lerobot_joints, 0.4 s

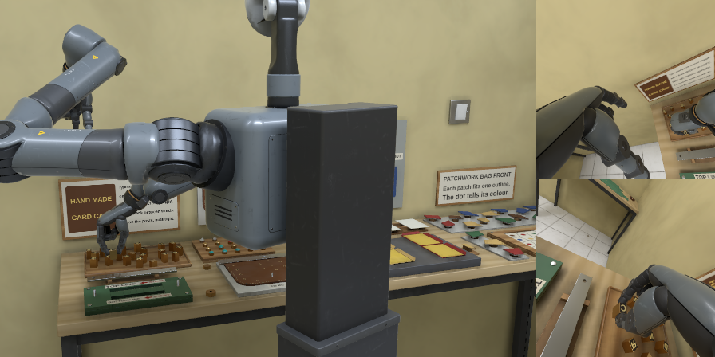R joints 77 26 -90 78 65 -34 29, 626 117 71, 1 2 -100, 61 79 2, 4, tips 16 32 123, 25 60 125, 6 44 68, -13 40 60. L joints 62 69 -28 119 69 -97 54, 570 208 414, 0 0 -100, -100 0 0, 71, tips 17 13 122, 29 -105 124, 6 -44 75, -13 -40 67. Torso joints 717. Base. Camera -787 705 578, 77 -61 -21, -62 -78 0
{"right_j1.pos": 76.8, "right_j2.pos": 25.8, "right_j3.pos": -89.5, "right_j4.pos": 78.4, "right_j5.pos": 65.1, "right_j6.pos": -34.3, "right_j7.pos": 28.8, "right_grip.pos": 4, "right_thumb_x.pos": 15.7, "right_thumb_y.pos": 31.7, "right_thumb_z.pos": 123.2, "right_index_x.pos": 24.7, "right_index_y.pos": 60.1, "right_index_z.pos": 124.8, "right_middle_x.pos": 5.6, "right_middle_y.pos": 44.3, "right_middle_z.pos": 68.5, "right_ring_x.pos": -13.3, "right_ring_y.pos": 40.4, "right_ring_z.pos": 60.3, "left_j1.pos": 61.6, "left_j2.pos": 68.7, "left_j3.pos": -28.2, "left_j4.pos": 119.0, "left_j5.pos": 69.1, "left_j6.pos": -97.3, "left_j7.pos": 54.3, "left_grip.pos": 74, "left_thumb_x.pos": 16.9, "left_thumb_y.pos": 13.0, "left_thumb_z.pos": 121.8, "left_index_x.pos": 29.0, "left_index_y.pos": -104.9, "left_index_z.pos": 123.5, "left_middle_x.pos": 5.6, "left_middle_y.pos": -43.8, "left_middle_z.pos": 75.3, "left_ring_x.pos": -13.1, "left_ring_y.pos": -40.3, "left_ring_z.pos": 66.9, "t1.pos": 717.0, "forward.pos": 0.0, "left.pos": 0.0, "turn_left.pos": 0.0}

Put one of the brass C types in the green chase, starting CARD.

{"right_j1.pos": 67.9, "right_j2.pos": 30.1, "right_j3.pos": -86.5, "right_j4.pos": 100.4, "right_j5.pos": 28.6, "right_j6.pos": -60.0, "right_j7.pos": 78.9, "right_grip.pos": 0, "right_thumb_x.pos": 17.5, "right_thumb_y.pos": 40.2, "right_thumb_z.pos": 120.9, "right_index_x.pos": 23.7, "right_index_y.pos": 50.7, "right_index_z.pos": 121.7, "right_middle_x.pos": 5.6, "right_middle_y.pos": 44.3, "right_middle_z.pos": 64.5, "right_ring_x.pos": -13.2, "right_ring_y.pos": 41.3, "right_ring_z.pos": 57.7, "left_j1.pos": 61.6, "left_j2.pos": 68.7, "left_j3.pos": -28.1, "left_j4.pos": 118.9, "left_j5.pos": 69.2, "left_j6.pos": -97.3, "left_j7.pos": 54.2, "left_grip.pos": 74, "left_thumb_x.pos": 16.9, "left_thumb_y.pos": 12.7, "left_thumb_z.pos": 122.0, "left_index_x.pos": 29.1, "left_index_y.pos": -105.0, "left_index_z.pos": 123.5, "left_middle_x.pos": 5.6, "left_middle_y.pos": -44.1, "left_middle_z.pos": 75.5, "left_ring_x.pos": -12.9, "left_ring_y.pos": -40.4, "left_ring_z.pos": 66.8, "t1.pos": 715.9, "forward.pos": 0.0, "left.pos": 0.0, "turn_left.pos": 0.0}
